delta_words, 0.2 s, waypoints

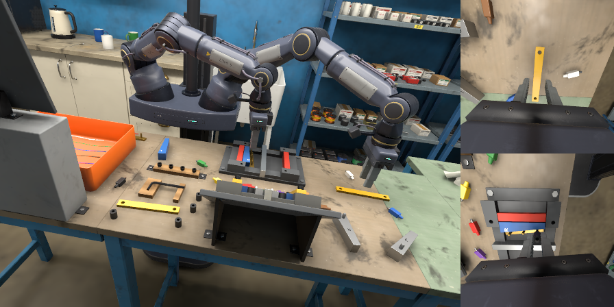R 121 423 762, 0 100 0, 3 0 100, 14. L 446 428 615, 0 100 0, 17 0 99, 33. Base. Camera 487, 5 52 85, 100 -10 0

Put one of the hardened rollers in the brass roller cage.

R right 1 down 4 close 14 B500500500
